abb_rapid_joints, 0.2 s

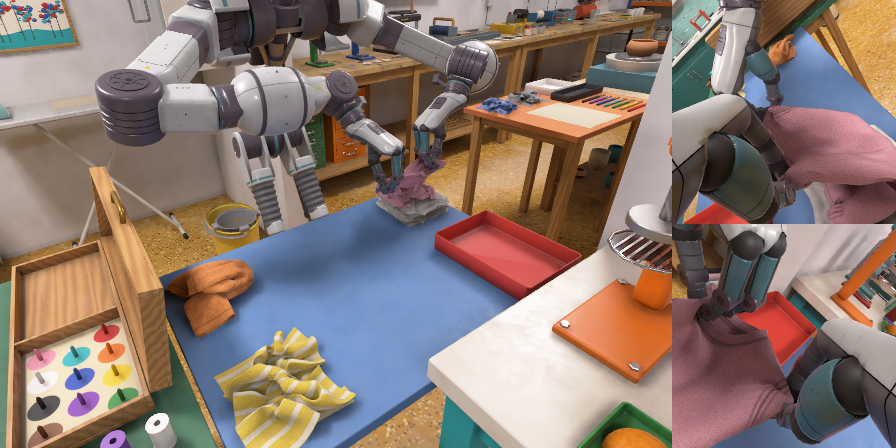R joints 97 43 -95 131 30 -76 77, 583 -18 133, 9 0 -100, 95 31 9, 0, tips 18 54 151, 25 70 155, 6 63 152. L joints 67 54 -49 120 83 -69 -35, 584 136 159, 12 1 -99, -8 100 0, 0, tips 22 -50 151, 27 -71 154, 6 -67 153. Torso joints 484. Base. Camera 1302 -621 585, -73 46 -51, 55 83 -5
T_ROB_R: MoveAbsJ [96.8,43.1,-94.5,131.0,30.1,-75.7,76.8], vmax, fine, tool0;
T_ROB_R: g_MoveTo 0.0;
T_ROB_R: Set_thumb [17.5,54.0,151.0];
T_ROB_R: Set_index [25.4,70.5,155.1];
T_ROB_R: Set_middle [6.2,63.3,152.2];
T_ROB_L: MoveAbsJ [67.2,53.9,-48.9,120.0,83.4,-68.6,-34.9], vmax, fine, tool0;
T_ROB_L: g_MoveTo 0.0;
T_ROB_L: Set_thumb [21.7,-50.1,151.4];
T_ROB_L: Set_index [27.1,-70.9,154.2];
T_ROB_L: Set_middle [5.7,-67.2,153.0];
Set_torso [483.6];
Set_base [0.0,0.0,0.0];

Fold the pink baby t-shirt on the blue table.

T_ROB_R: MoveAbsJ [99.4,47.5,-93.9,133.6,33.0,-70.6,69.4], vmax, fine, tool0;
T_ROB_R: Set_thumb [25.0,83.0,137.0];
T_ROB_R: Set_index [29.3,44.5,144.0];
T_ROB_R: Set_middle [6.8,56.3,148.2];
T_ROB_L: MoveAbsJ [67.8,54.8,-47.7,123.9,80.6,-67.7,-30.1], vmax, fine, tool0;
T_ROB_L: Set_thumb [25.9,-79.8,137.6];
T_ROB_L: Set_index [28.8,-48.3,144.6];
T_ROB_L: Set_middle [6.4,-59.2,149.5];
